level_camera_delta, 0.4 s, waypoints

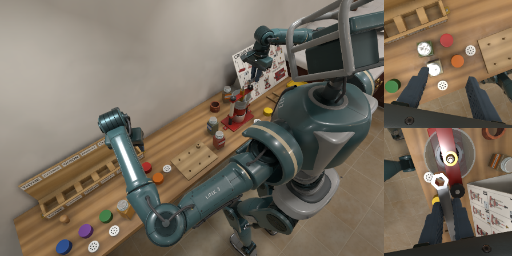R 274 642 855, 1 100 0, -64 0 77, 15. L -239 632 451, -2 97 25, 99 -1 11, 55. Base. Camera 905, -3 76 65, 100 4 0

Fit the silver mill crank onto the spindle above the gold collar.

R486500487500500500493 L436500444499466500500 B500499500
